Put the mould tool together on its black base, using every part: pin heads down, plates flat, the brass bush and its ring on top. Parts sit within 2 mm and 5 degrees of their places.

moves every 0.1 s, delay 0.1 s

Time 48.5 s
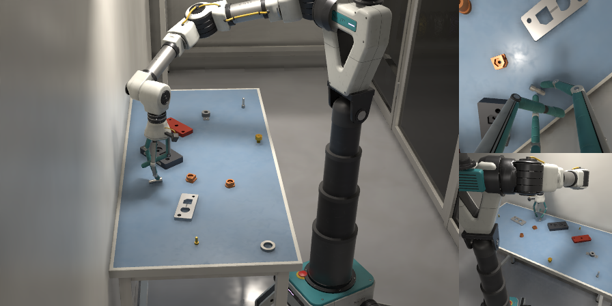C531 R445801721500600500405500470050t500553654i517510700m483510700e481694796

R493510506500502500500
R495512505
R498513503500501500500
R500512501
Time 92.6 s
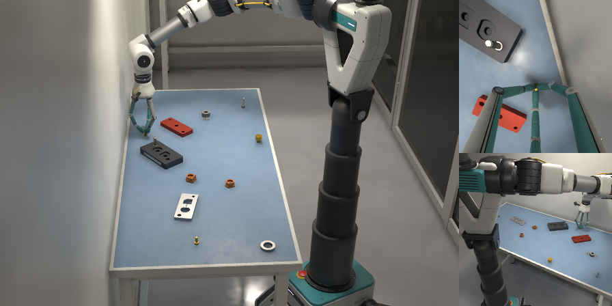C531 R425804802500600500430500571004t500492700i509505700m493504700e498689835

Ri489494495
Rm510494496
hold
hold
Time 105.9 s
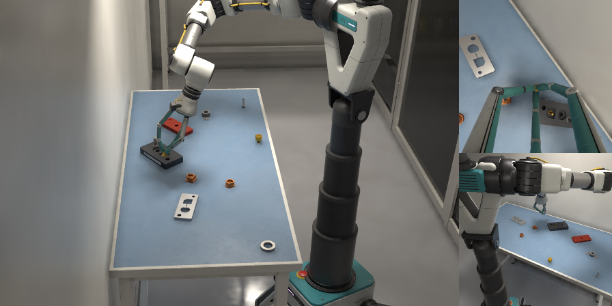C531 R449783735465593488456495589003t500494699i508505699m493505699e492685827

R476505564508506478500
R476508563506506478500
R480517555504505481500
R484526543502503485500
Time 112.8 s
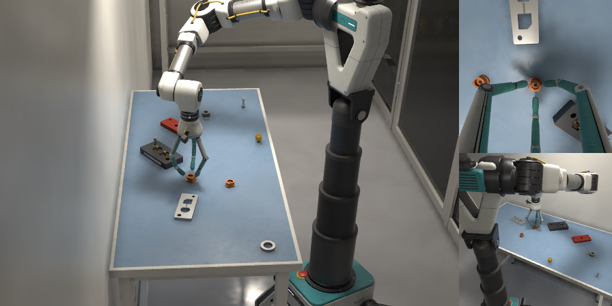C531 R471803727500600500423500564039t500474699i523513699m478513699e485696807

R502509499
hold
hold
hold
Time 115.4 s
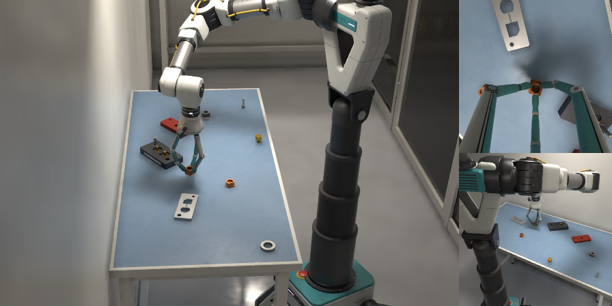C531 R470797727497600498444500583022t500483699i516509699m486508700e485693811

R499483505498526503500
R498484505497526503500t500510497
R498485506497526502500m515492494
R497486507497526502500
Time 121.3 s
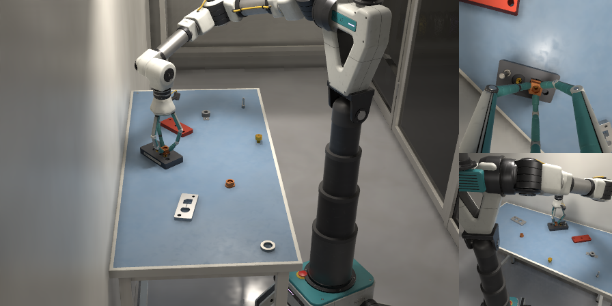C531 R447798758500600500546500411022t500483699i516509699m486508699e494696828

R501504500
R502505500
R502505500
R502504499
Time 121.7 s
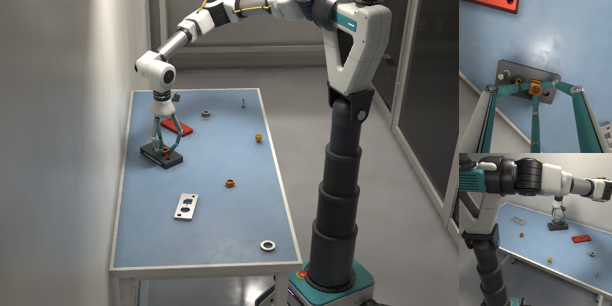C531 R447800759500600500546500411022t500483699i516509699m486508699e494696827

hold
R502501500
hold
hold
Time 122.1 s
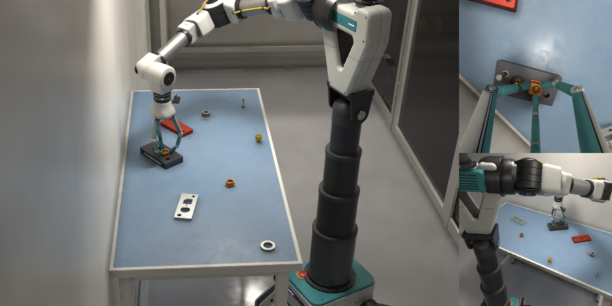C531 R447802759500600500546500411022t500483699i516509699m486508700e494697827

hold
Rt500504499i492496497m507497498
Rt500499500i500500501m501500500
Ri501500500m499500500
R501498499t500499500i501501500m499501500
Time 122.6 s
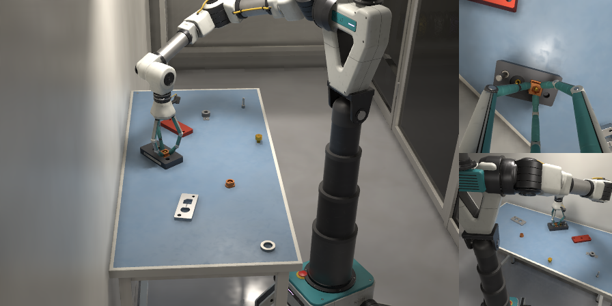C531 R447802759500600500546500411026t500481699i517510700m483509700e494697827

Rt500498500i502501500m499501500
Rt500497500i502501500m498501500
Rt500492500i507504500m492504500
Rt500492501m492504500
Rt500495500
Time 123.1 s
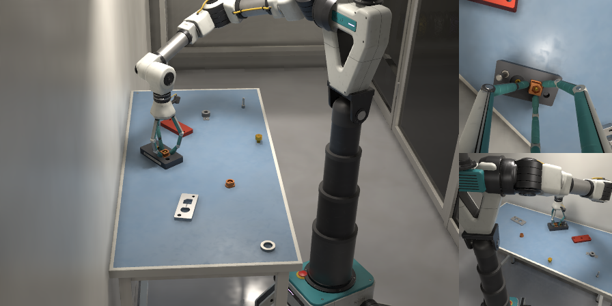C531 R447802759500600500546500411041t500473699i523514700m477513700e494697827

Rt500498500
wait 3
R502497500
R502491500
R502481500e500490505
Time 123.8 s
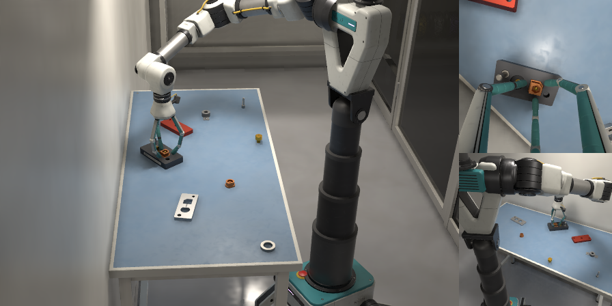C531 R447801759500600500546500411044t500471699i525514700m475514700e494697827

R503471498500498502500
R506465496500494504500
R511466492500488506500
R517471487500483509500
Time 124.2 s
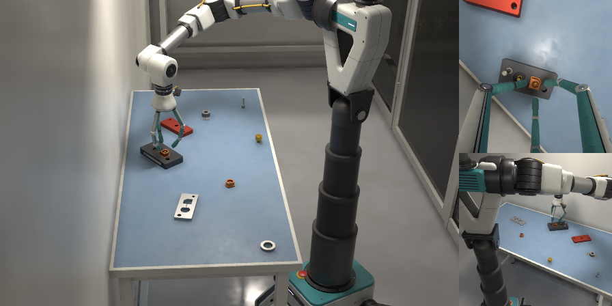C531 R448791758496600500551502414045t500471699i525514700m475514700e495692830

R522478483500480510500
R524484481500479511500
R525488481500479511500
R526491481500479511500
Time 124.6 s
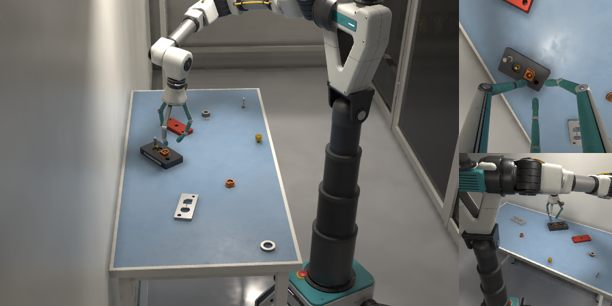C531 R454785752484599497569509428045t500471699i525514700m475514700e496689833

R526493481500479511500
R526495482501479511500
R525496482501479510500
R525497482502479510500
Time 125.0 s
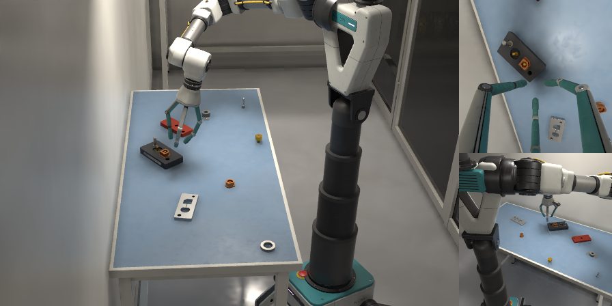C531 R461783746473596493583519447045t500471699i525514700m475514700e497689835

R525497482502478510500
R525498482503478509500
R525498483504478508500e498501497
R525499483504478507500e497500495
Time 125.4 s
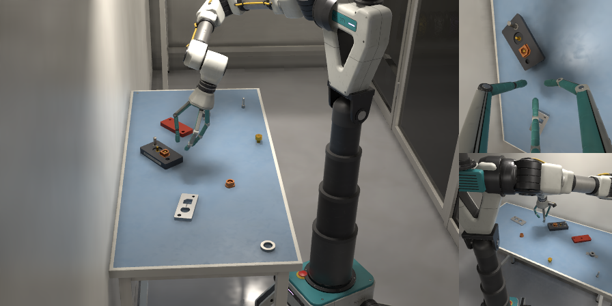C531 R469783739465593488591530470045t500471699i525514700m475514700e497690833

R525500483505478506500
R525500483505478504500
R524501484507478501500
R523501485508478498500
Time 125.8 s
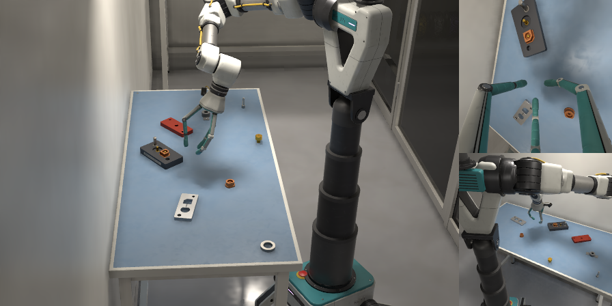C531 R476783734464592484593536496045t500471699i525514700m475514700e495691830

R523501484509478495500
R522502484509478494500
R523502484508478494500
R523503486508479494500
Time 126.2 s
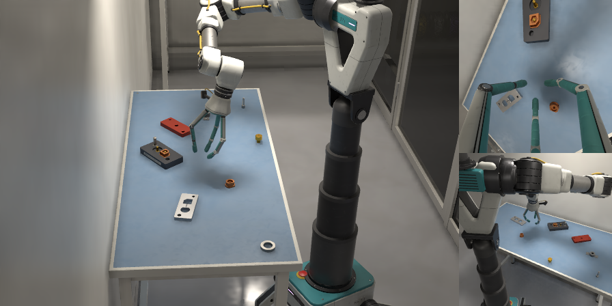C531 R484784729473595486593529523045t500471699i525514700m475514700e491693824

R524504486508479494500e490501482
R524505486508479494500
R524507485508478494500
R525509486508478493500
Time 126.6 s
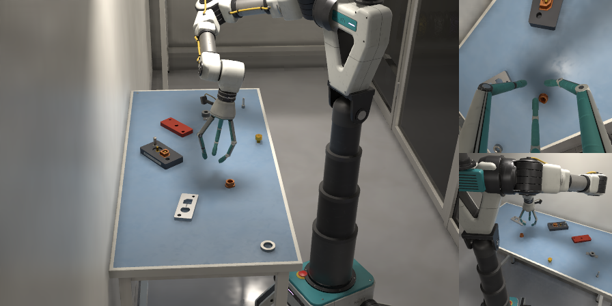C531 R493786724483598489586520548045t500471699i525514700m475514700e488694816

R524510487507478493500
R525512487507478493500
R524516488506478494500
R524520489506478494500
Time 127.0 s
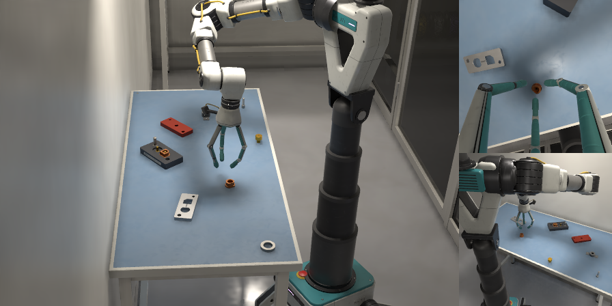C531 R501791721493600494571509569045t500471699i525514700m475514700e485697808

R521524491505479495500
R515524493504482496500
R510520496503486497500
R505512498
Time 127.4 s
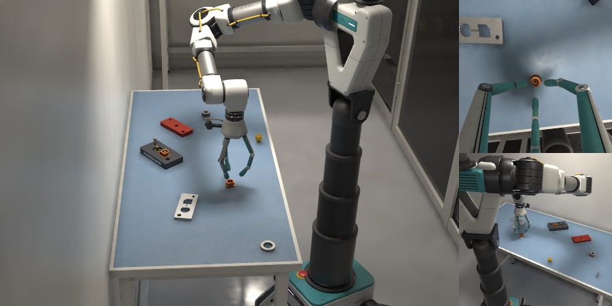C531 R507799718499600499555501584045t500471699i525514700m475514700e484701801

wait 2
R502499500
hold
R501499500t500502500i499499500m502499499
R498501500t500504499i494497499m507496498
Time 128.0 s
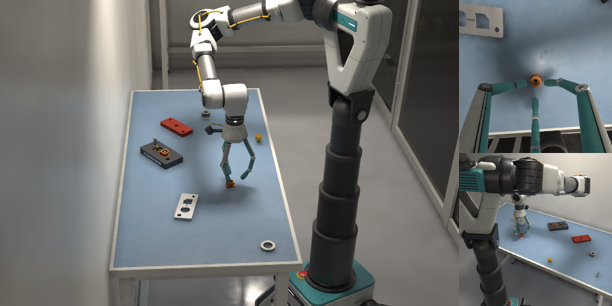C531 R507800718500600499552500585044t500472699i525514700m475514700e484702800

R494504500500501500500t500501500i499499500m501500500e499496502
R493509500e500499501
R494512500
R498512500500501500500
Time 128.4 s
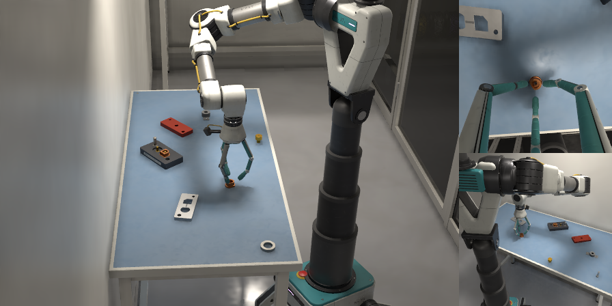C531 R505802719500600500553500585040t500473699i523513699m477513700e484702800

R500510500
hold
hold
hold
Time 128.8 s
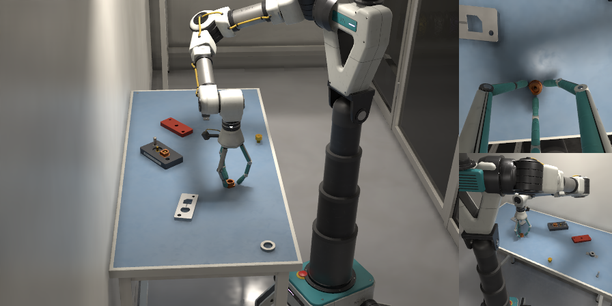C531 R504806719500600500554500584041t500473699i523513700m477514700e485703800

hold
Rt500504500i496498500m505497500
hold
Rt500505500i496498500m505497500
Rt500504500i496497500m505497500
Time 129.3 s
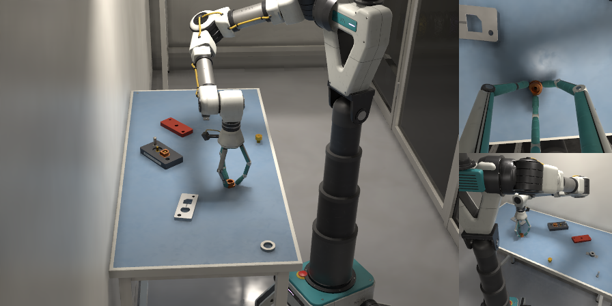C531 R504806719500600500554500584031t500478699i519511699m482511700e485703800

Rt500504500i496497500m505497500
Rt500504500i496498500m505497500
Rt500502500i497499499m504498499
Rt500506498i492496497m509495496
Rt500510496i487492495m514492494
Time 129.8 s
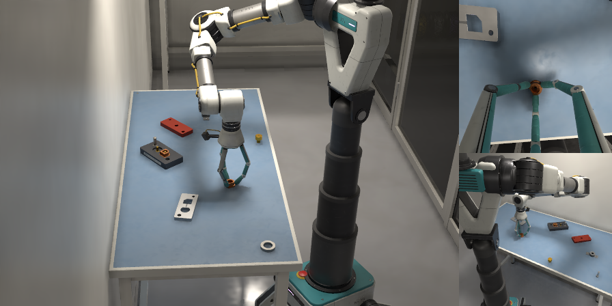C531 R505806719500600500554500584025t500480700i517510700m485509700e485703800

Rt500511496i486492495m514491494
Rt500510497
Ri486492495
hold
Rt500508498i488493496m511492496
Rt500506499i490494497m509494497
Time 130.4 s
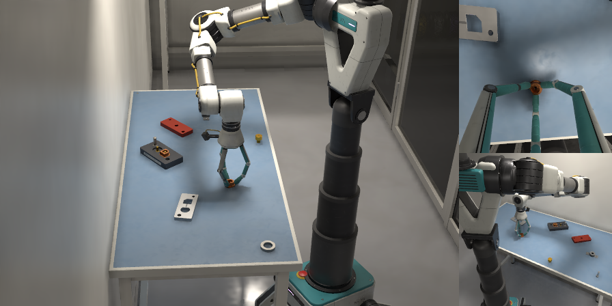C531 R504806719500600500554500584024t500481699i516509699m485509699e485703800

hold
R501498499t500507498
R501489500500500501500i491495497
R499477501499499502500
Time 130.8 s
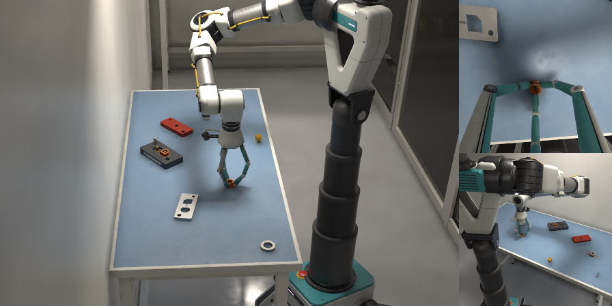C531 R504805719500600500553500584024t500481699i516509699m485509700e485703800

R491464505497498505500
R480456510495497508500
R467457518493496512500
R457462525492495516500t500509497i489493496m511493496
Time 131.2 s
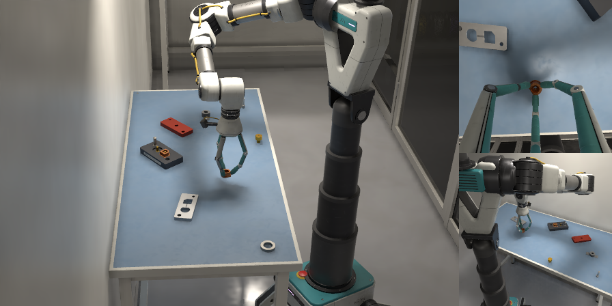C531 R498793721492600494551509586024t500481699i516509699m485509700e485695808

R452471531493495519500t500510497i487492495m513492495
R450478534494495521500
R450484536496495522500t500510497e522478547
R450488538499495521500m513491495
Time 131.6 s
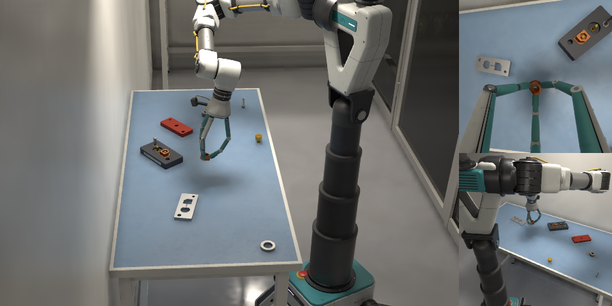C531 R480784731471594485541526587024t500481699i516509699m485509699e491687825

R449492540504495512500
R448495542509496501500
R445497543511496491500
R445500544511495484500
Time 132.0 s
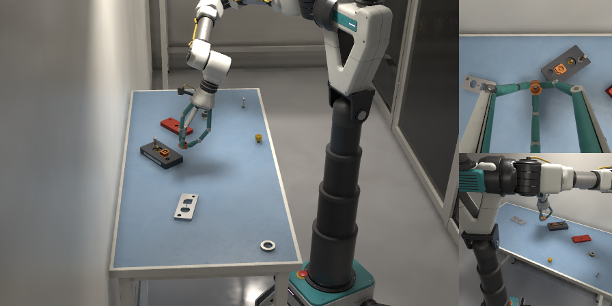C531 R461783746465593491535522591024t500481699i516509699m485509699e496682834

R446503544509495480500
R450507544507495479500
R455515540505495480500
R463523534503496483500e489508483
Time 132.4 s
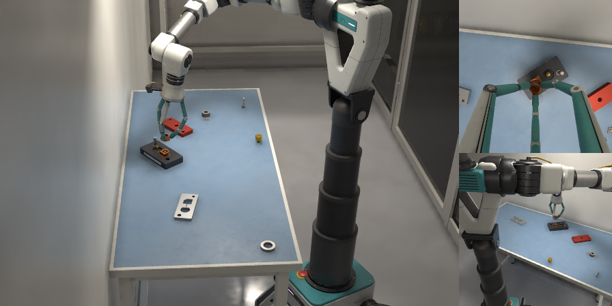C531 R445786761489599498533505594024t500481699i516509699m485509699e495681834

R477527522502497488500
R489525511
R498516503
R502508501
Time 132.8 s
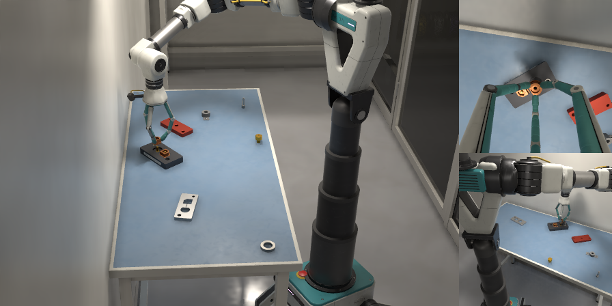C531 R440795767500600500531500595024t500481699i516509699m485509699e492684829

hold
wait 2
R501498499
hold
R502499499500499500500
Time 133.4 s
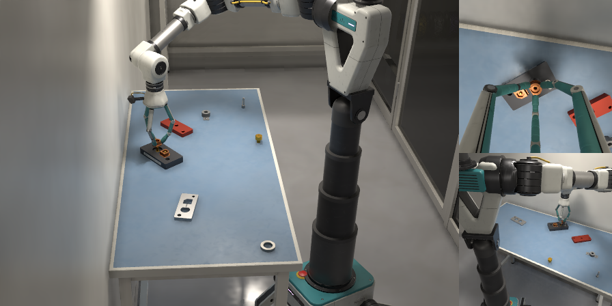C531 R440796767499600500531500595024t500481699i516509699m485509699e492684829

R502501500
R502503500
R502504500
R502503499
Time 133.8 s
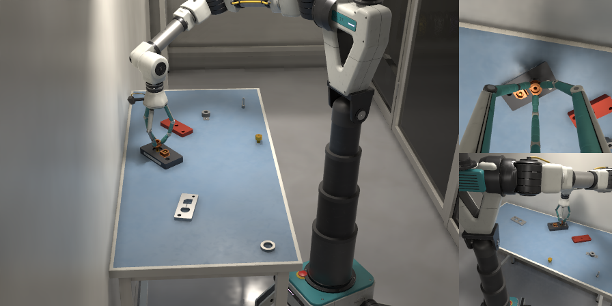C531 R440797767500600500530500595024t500481699i516509699m485509699e492685828

R502503499
hold
R502502500
R501503500
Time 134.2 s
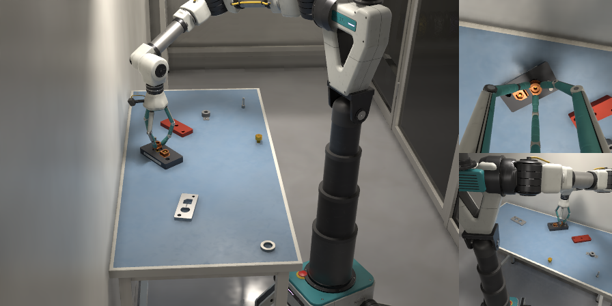C531 R440798767500600500530500595024t500481699i516509699m485509699e492685828

R501504500
R501505499
R501505499500500500500
R502505500
